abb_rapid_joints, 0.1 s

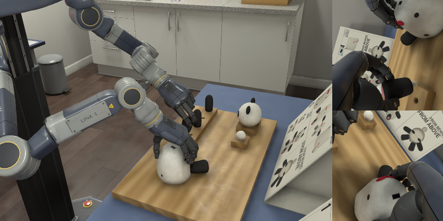R joints 29 51 -68 90 40 -74 21, 531 -49 99, -8 2 -100, 89 46 -6, 77, tips 15 5 124, 22 97 126, 4 97 125, -12 91 122, -28 92 108. L joints 54 47 -96 114 8 -65 17, 504 122 115, 42 26 -87, -77 61 -19, 30, tips 15 -24 124, 24 -68 125, 7 -69 125, -9 -41 58, -21 -41 53. Torso joints 586. Base. Camera 861 -716 654, -40 78 -48, 90 44 -4
T_ROB_R: MoveAbsJ [29.2,51.0,-68.4,90.4,40.5,-74.2,21.1], vmax, fine, tool0;
T_ROB_R: g_MoveTo 77.4;
T_ROB_R: Set_thumb [15.4,4.7,124.5];
T_ROB_R: Set_index [21.6,97.2,125.8];
T_ROB_R: Set_middle [4.2,96.9,125.3];
T_ROB_R: Set_ring [-12.4,91.1,121.6];
T_ROB_R: Set_little [-27.9,92.3,108.1];
T_ROB_L: MoveAbsJ [54.1,47.3,-95.7,114.4,7.6,-64.8,17.5], vmax, fine, tool0;
T_ROB_L: g_MoveTo 29.5;
T_ROB_L: Set_thumb [15.1,-23.7,124.2];
T_ROB_L: Set_index [23.7,-67.7,125.0];
T_ROB_L: Set_middle [6.6,-68.7,125.3];
T_ROB_L: Set_ring [-9.5,-40.6,58.0];
T_ROB_L: Set_little [-21.3,-40.6,52.8];
Set_torso [586.1];
Set_base [0.0,0.0,0.0];

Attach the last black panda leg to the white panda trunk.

T_ROB_R: MoveAbsJ [29.6,50.6,-68.8,90.0,40.4,-73.8,20.4], vmax, fine, tool0;
T_ROB_R: g_MoveTo 62.1;
T_ROB_R: Set_thumb [13.4,34.8,121.5];
T_ROB_R: Set_index [20.5,80.6,127.0];
T_ROB_R: Set_middle [4.6,84.4,125.1];
T_ROB_R: Set_ring [-12.4,90.9,121.6];
T_ROB_R: Set_little [-27.9,92.3,108.3];
T_ROB_L: MoveAbsJ [55.3,41.3,-89.7,112.1,13.5,-63.6,24.3], vmax, fine, tool0;
T_ROB_L: g_MoveTo 14.6;
T_ROB_L: Set_thumb [18.1,-51.7,115.2];
T_ROB_L: Set_index [22.1,-54.7,121.3];
T_ROB_L: Set_middle [6.0,-54.4,120.2];
T_ROB_L: Set_ring [-10.0,-41.4,56.8];
T_ROB_L: Set_little [-21.3,-41.4,51.4];
Set_torso [585.1];
